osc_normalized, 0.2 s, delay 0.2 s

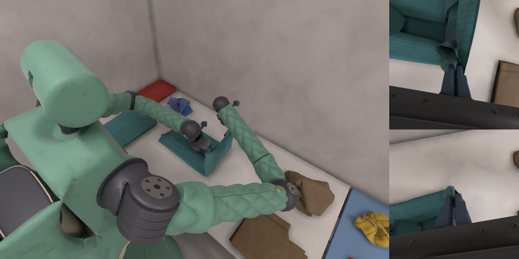R 778 -71 238, 36 -21 -91, -4 -98 21, 7. L 548 -71 237, 36 -21 -91, -4 -98 21, 3. Base. Camera -3 -470 1124, 51 45 -73, 66 -75 0

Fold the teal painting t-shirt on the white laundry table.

[0.002, 0.248, 0.012, -0.036, -0.006, 0.000, 0.86, 0.000, 0.251, 0.012, -0.037, -0.007, -0.017, 0.99, 0.000, 0.000, 0.000]
